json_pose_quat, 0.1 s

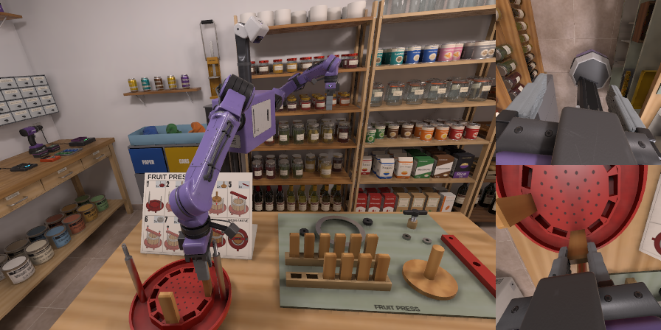R 298 -697 149, 0 -1 -100, -48 88 -1, 29. L 375 321 381, 0 0 -100, 22 -97 0, 94. Base. Camera 642 -1009 625, -48 78 -40, 87 49 -7
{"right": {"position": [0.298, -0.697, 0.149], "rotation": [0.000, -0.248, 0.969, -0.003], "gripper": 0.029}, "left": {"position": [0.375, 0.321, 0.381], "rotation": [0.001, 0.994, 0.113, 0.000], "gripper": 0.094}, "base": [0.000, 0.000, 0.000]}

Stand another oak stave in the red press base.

{"right": {"position": [0.298, -0.697, 0.147], "rotation": [0.001, -0.248, 0.969, -0.003], "gripper": 0.042}, "left": {"position": [0.375, 0.320, 0.382]}}
